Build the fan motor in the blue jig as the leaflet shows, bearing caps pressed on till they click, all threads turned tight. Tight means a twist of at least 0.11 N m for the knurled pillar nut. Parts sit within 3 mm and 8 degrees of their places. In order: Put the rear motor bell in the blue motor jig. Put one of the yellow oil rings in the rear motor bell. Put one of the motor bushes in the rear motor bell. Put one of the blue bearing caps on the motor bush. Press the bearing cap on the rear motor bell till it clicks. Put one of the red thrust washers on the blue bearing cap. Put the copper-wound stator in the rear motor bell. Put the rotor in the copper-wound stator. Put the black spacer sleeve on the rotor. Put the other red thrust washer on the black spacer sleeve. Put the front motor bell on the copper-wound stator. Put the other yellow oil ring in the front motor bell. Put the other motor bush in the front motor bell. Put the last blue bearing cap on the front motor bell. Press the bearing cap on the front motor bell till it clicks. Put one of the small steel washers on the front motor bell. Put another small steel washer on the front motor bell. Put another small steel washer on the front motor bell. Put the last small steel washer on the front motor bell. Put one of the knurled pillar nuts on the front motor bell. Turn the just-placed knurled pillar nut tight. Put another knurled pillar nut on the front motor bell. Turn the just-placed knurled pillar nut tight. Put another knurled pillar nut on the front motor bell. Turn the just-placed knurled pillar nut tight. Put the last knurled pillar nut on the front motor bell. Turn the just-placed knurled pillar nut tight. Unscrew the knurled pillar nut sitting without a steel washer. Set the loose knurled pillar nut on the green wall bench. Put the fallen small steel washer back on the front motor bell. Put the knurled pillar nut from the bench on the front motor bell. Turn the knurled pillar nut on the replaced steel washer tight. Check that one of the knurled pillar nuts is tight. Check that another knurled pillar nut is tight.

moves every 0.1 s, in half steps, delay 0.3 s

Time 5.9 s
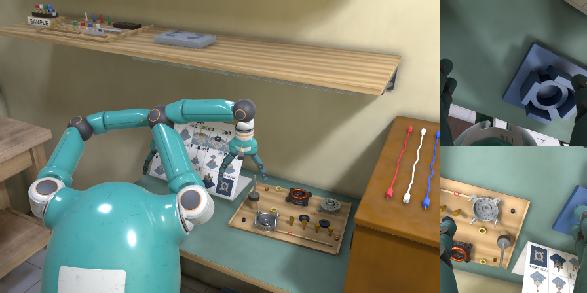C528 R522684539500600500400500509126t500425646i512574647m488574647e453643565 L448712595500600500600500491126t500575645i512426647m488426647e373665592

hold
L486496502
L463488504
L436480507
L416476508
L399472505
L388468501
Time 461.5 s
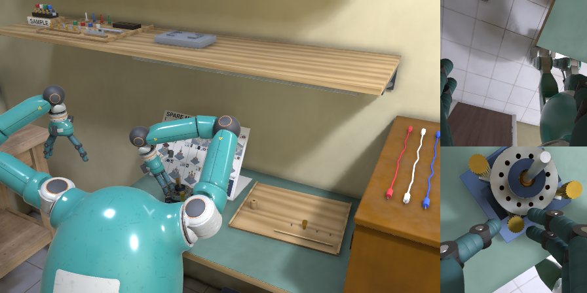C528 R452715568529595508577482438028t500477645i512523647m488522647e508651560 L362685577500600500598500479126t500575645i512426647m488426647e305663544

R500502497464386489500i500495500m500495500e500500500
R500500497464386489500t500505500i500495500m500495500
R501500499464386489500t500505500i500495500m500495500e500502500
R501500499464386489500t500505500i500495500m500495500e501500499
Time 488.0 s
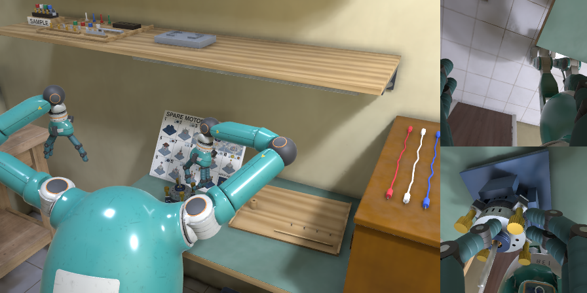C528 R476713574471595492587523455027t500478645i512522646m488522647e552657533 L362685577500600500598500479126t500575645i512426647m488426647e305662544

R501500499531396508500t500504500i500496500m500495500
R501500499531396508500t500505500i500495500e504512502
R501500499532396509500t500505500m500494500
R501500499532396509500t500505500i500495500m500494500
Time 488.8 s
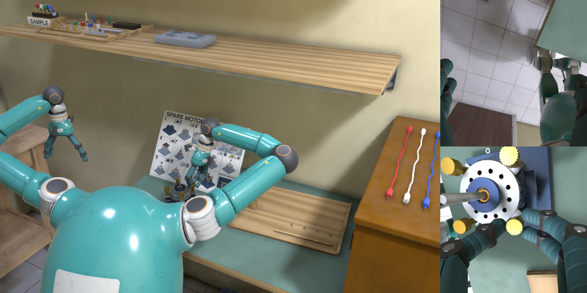C528 R477713574471595492526516595012t500485646i512515646m488513647e554665535 L362685577500600500598500479126t500575645i512426647m488426647e305662544

R499502501503486500500t500504499i500499500m500497499
R497500500486540496500t500508497i500497498m500493498
R499500499476582494500t500510497i500495498m500491498
R499500501472600493500i500495498e499482493
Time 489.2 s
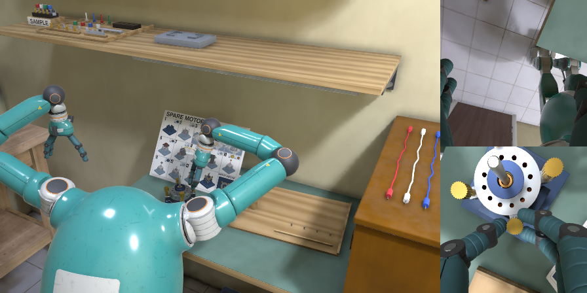C528 R477713574471595492491505599011t500485646i512512647m488513646e554667535 L362685577500600500598500479126t500575645i512426647m488426647e305662544

R499500501469604492500i500496498
R497498500468604494500e495478494
R499498501466606492500i500498499
R499498501468604491500
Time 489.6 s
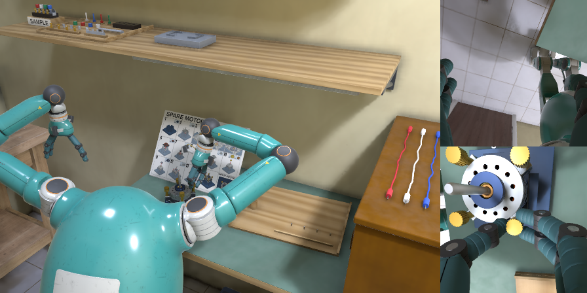C528 R477713574471595493555523580009t500486646i512510646m488512647e553664535 L362685577500600500598500479126t500575645i512426647m488426647e305662544

R499500501469604492500e496484496
R499500501469604492500
R499500501468606494500e495480494
R500500500468606494500
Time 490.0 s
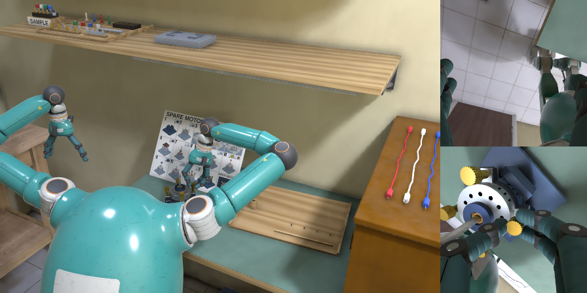C528 R476713574471595493595530511009t500486646i512511645m488513647e552660534 L362685577500600500598500479126t500575645i512426647m488426647e305663544

R500500500469606492500t500509496i500497500m500490496
R500500500468604491500t500510495m500489495e493480495
R500500500466604492500t500511495i500495499
R500500500468604494500m500489495
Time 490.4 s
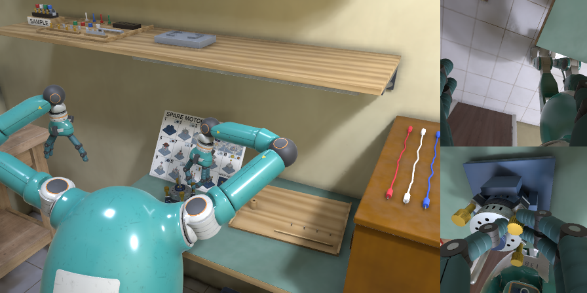C528 R476713575471595493567515428008t500487646i512511645m488512647e552656532 L362685577500600500598500479126t500575645i512426647m488426647e305662544

R500500500469606492500t500510496e495480491
R501500499469604492500m500488495
R500500497469604492500
R500500497468604494500e491478492
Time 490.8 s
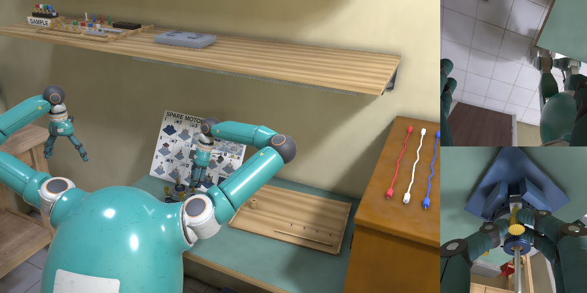C528 R477714575471595493496491400007t500488645i512511646m488512647e550652531 L362685577500600500598500479126t500575645i512426647m488426647e305662544

R499500499468604494500
R499500499468606494500
R499500499471596494500
R497500500480560496500
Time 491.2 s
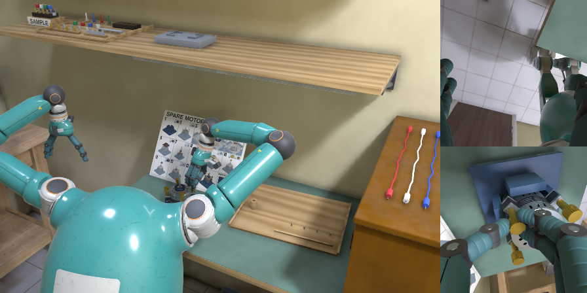C528 R477714575471595493435474429007t500489644i512512647m488513647e549647529 L362685577500600500598500479126t500575645i512426647m488426647e305663544

R497500500493524498500t500508497i500493497m500487494
hold
hold
Rt500506498i500495498m500490496
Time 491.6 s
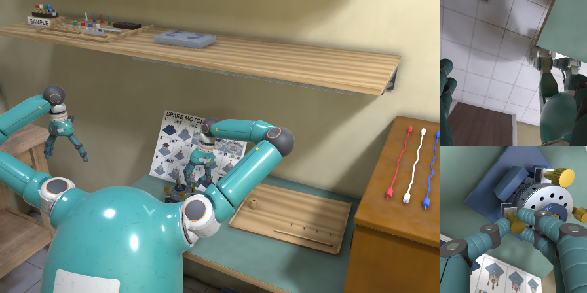C528 R477714574471595493409470470007t500488645i512512647m488512647e548645528 L362685577500600500598500479126t500575645i512426647m488426647e305663544

R497502500501490501500t500502499i500498499m500497499e497498503
R497502503511454504500t500499500i500501500m500501500
R497500503524416506500t500498500i500503500m500503500
R497500503531396508500t500498500i500504500m500504500
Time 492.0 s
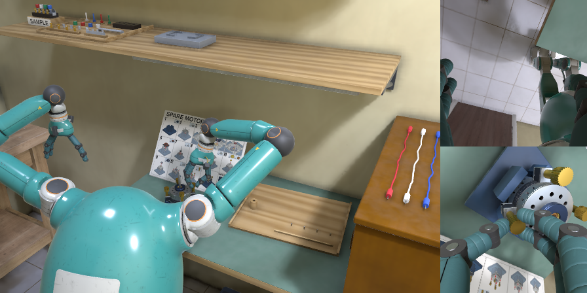C528 R477714574471595493410470468008t500487645i512512647m488512647e547645528 L362685577500600500598500479126t500575645i512426647m488426647e305662544

R499500501532392509500t500497500i500504500m500505500e508520506
R499502501529396509500t500492500i500508500m500508500
R497500500531396508500i500506500m500506500
R497500500532396509500t500496501e507516505
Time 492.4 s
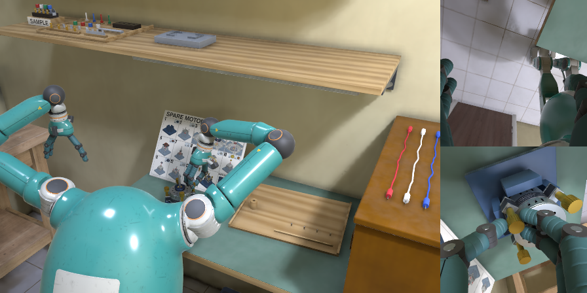C528 R477714575471595492455479413015t500484645i512516647m488516647e549649530 L362685577500600500598500479126t500575645i512426647m488426647e305663544

R500500500532396509500
R500500500531396508500
R499500499531396508500
R497500500531396508500e505516506
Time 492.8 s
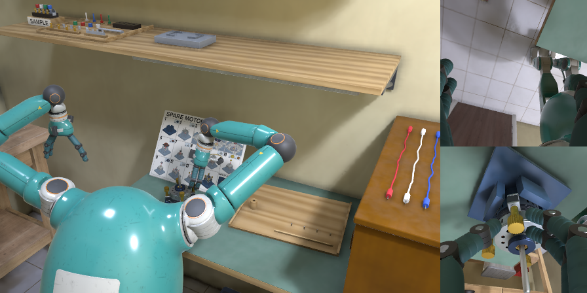C528 R477713575470595493539505408027t500478646i512521647m488522647e551653531 L362685577500600500598500479126t500575645i512426647m488426647e305662544

R499500499531396508500
R499500499531396508500
R500500497532396509500e505518503
R500500497532396509500
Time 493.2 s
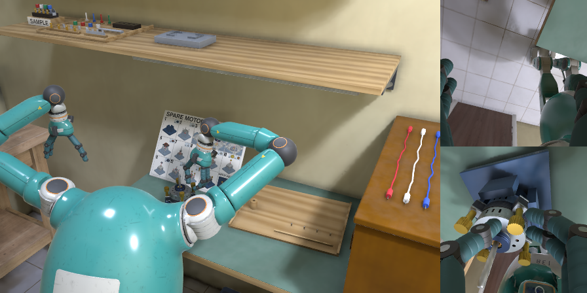C528 R476713575471595492587523456027t500478646i512521647m488522647e552657533 L362685577500600500598500479126t500575645i512426647m488426647e305662544

R500500497531396508500t500505500i500495500m500495500
R499500499531396508500t500506500i500494500m500494500e502514506
R500500500531396508500t500506500m500494500
R501500499532396509500t500506500i500494500m500494500
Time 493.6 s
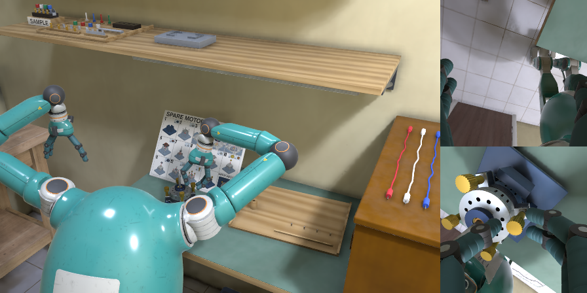C528 R476713574471595492589530535025t500479646i512521647m488521647e553661534 L362685577500600500598500479126t500575645i512426647m488426647e305662544

R501502499531396508500t500506500i500494500m500497500e504514502
R501500499531394508500t500504500i500494500m500499500
R500500500531402508500t500501499i500494499m500501499
R501500501518440505500t500505498i500497499m500495499
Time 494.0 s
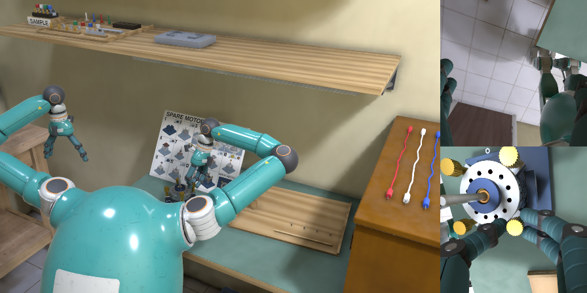C528 R477714574471595492526516595011t500486647i512513647m488515647e554665535 L362685577500600500598500479126t500575645i512426647m488426647e305662544

R501502501504486502500t500509496i500497498m500491497
R500500500489540496500t500511496i500497498m500491497
R500500500475582493500t500510496e498480494
R499500501469600492500
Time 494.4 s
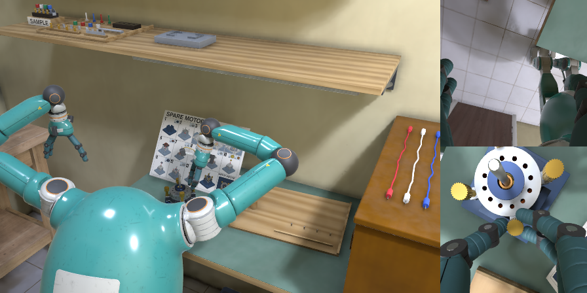C528 R477714574470595493495506600009t500486646i512510646m488514647e554667536 L362685577500600500598500479126t500575645i512426647m488426647e305663544

R499500501469604492500
R499498501469606492500e498482494
R500498500468606494500
R500498500468606494500
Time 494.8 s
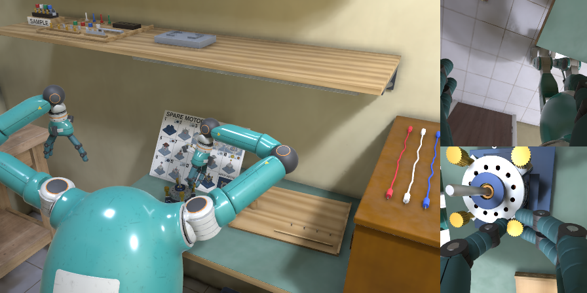C528 R476714574471595493555523580008t500487646i512510646m488514647e553664535 L362685577500600500598500479126t500575645i512426647m488426647e305663544

R500500500466604492500e493478495
R500500500466604492500t500511495m500491497
R500500500468606491500t500512495i500497499
R500500500469604492500t500513494i500496499m500490496
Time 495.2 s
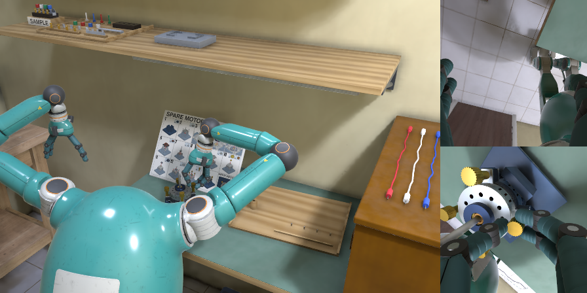C528 R476714574471595492596530501008t500487646i512510645m488514647e552660534 L362685578500600500598500479126t500575645i512426647m488426647e305663544

R500500500469604492500e495480494
R500500500468604494500
R499500499468604494500t500512495m500489496
R500500497468606494500e493480493
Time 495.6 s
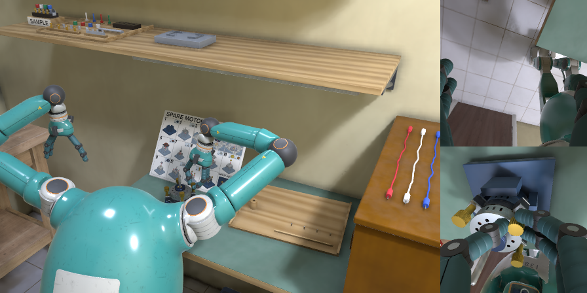C528 R477714575471595493567515428007t500488645i512509645m488514647e551656532 L362685578500600500598500479126t500575645i512426647m488426647e305662544

R500500497469604492500
R497500497466604492500
R497500497468604494500e490480495
R497502497468604494500
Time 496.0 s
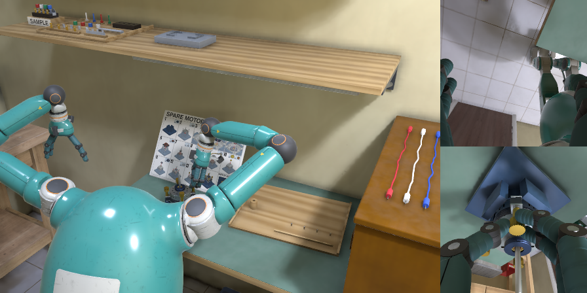C528 R477714575471595493507495400006t500489645i512510645m488514647e550652531 L362685578500600500598500479126t500575645i512426647m488426647e305662544

R497500497469604492500t500509496i500495498m500487494
R497500497468606494500e488476492
R496500498471598494500
R494500500480562496500
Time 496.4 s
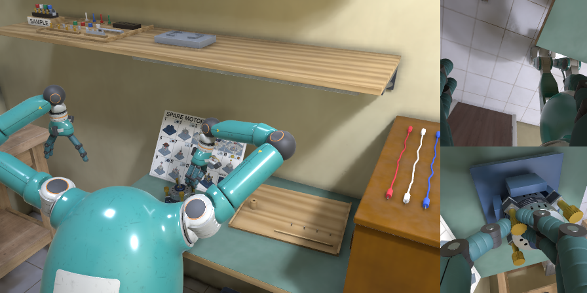C528 R478714575471595493435475428006t500490644i512511646m488515648e549648529 L362685577500600500598500479126t500575645i512426647m488426647e305662544

R496500501
hold
hold
R499500501500500500500
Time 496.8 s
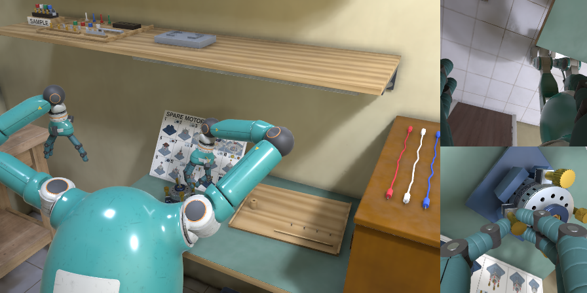C528 R478714574471595493409470470006t500489644i512511646m488514647e547645528 L362685577500600500598500479126t500575645i512426647m488426647e305663544

hold
hold
hold
R500500500500500500500
hold
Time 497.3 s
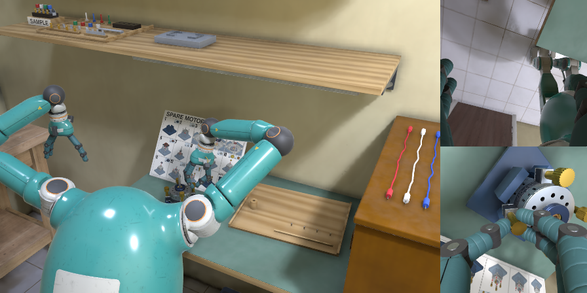C528 R478714574472596493409471471006t500489644i512511646m488514647e547645528 L362685577500600500598500479126t500575645i512426647m488426647e305663544

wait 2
R496500501500498503500t500506498i500496498m500491496
R494500502503490503500t500502499i500499499m500497499
R494500502512454505500t500499500i500501500m500501500
R494500502525416507500t500498500i500502500m500503500
